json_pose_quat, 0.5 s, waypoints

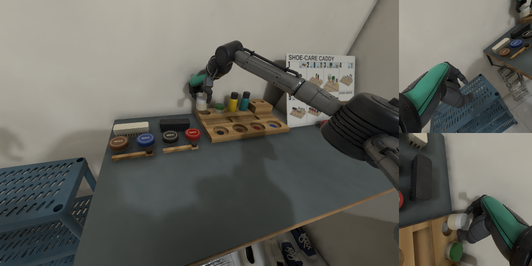R 734 -213 90, 30 -29 -91, 70 71 0, 24, tips 15 19 124, 15 72 125, 6 45 63, -10 43 56, -22 41 51. L 433 328 160, 23 -15 -96, -95 16 -25, 14, tips 15 -26 124, 15 -68 125, 6 -43 74, -10 -40 66, -21 -39 60. Base. Head -17 22. Camera 196 -27 324, 77 -27 -58, -29 -96 7
{"right": {"position": [0.734, -0.213, 0.090], "rotation": [0.201, 0.369, 0.904, -0.081], "gripper": 0.024, "thumb": [0.015, 0.019, 0.124], "index": [0.015, 0.072, 0.125], "middle": [0.006, 0.045, 0.063], "ring": [-0.010, 0.043, 0.056], "little": [-0.022, 0.041, 0.051]}, "left": {"position": [0.433, 0.328, 0.160], "rotation": [0.041, -0.633, 0.762, -0.133], "gripper": 0.014, "thumb": [0.015, -0.026, 0.124], "index": [0.015, -0.068, 0.125], "middle": [0.006, -0.043, 0.074], "ring": [-0.010, -0.040, 0.066], "little": [-0.021, -0.039, 0.060]}, "base": [0.000, 0.000, 0.000], "head": [-0.298, 0.385]}

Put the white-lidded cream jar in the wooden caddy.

{"right": {"position": [0.733, -0.232, 0.076], "rotation": [0.200, 0.376, 0.901, -0.084], "gripper": 0.009, "thumb": [0.016, 0.034, 0.121], "index": [0.017, 0.057, 0.122], "middle": [0.006, 0.044, 0.063], "ring": [-0.010, 0.042, 0.056], "little": [-0.021, 0.041, 0.051]}, "left": {"position": [0.432, 0.328, 0.160]}}
